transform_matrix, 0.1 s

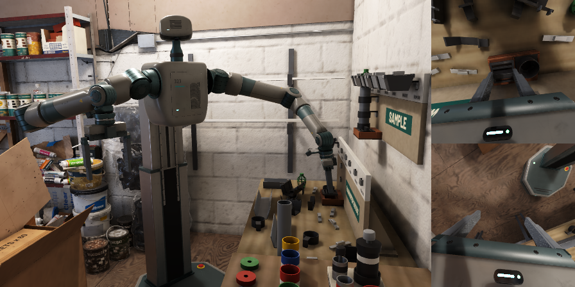R 338 -510 342, 0 0 -100, 0 100 0, 128. L 561 548 75, 11 9 -99, -58 82 1, 55. Base. Camera 1427 -992 640, -73 65 -18, 67 74 -3
right matrix: -1.000 0.000 -0.002 0.338 0.000 1.000 0.001 -0.510 0.002 0.001 -1.000 0.342; gripper: 0.128
left matrix: -0.809 -0.577 0.111 0.561 -0.571 0.817 0.085 0.548 -0.140 0.005 -0.990 0.075; gripper: 0.055
base: 0.000 0.000 0.000

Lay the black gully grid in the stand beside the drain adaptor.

right matrix: -1.000 0.000 -0.001 0.339 0.000 1.000 0.001 -0.510 0.001 0.001 -1.000 0.342
left matrix: -0.808 -0.577 0.117 0.562 -0.572 0.817 0.080 0.548 -0.141 -0.003 -0.990 0.075; gripper: 0.050
